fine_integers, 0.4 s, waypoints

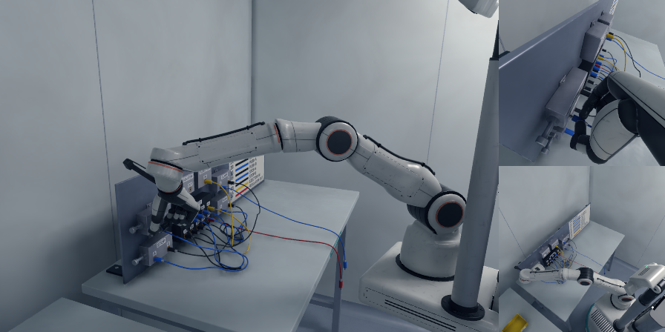R 687 444 990, 30 19 -94, 32 -94 -9, 0, tips 26 52 154, 26 78 157, 9 64 89, -15 61 79, -31 59 72. Base. Camera -175 1068 1471, 62 -74 -26, -76 -64 1
68653,44442,98964,-29241,-4606,-4949,0,2606,5204,15424,2600,7845,15659,870,6408,8893,-1454,6140,7892,-3125,5915,7199,0,0,0

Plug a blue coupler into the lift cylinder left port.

68740,44479,98973,-29241,-4616,-4956,0,2849,6780,14614,2871,6400,14913,961,6384,8847,-1429,6169,7921,-3053,5951,7207,-25,88,0
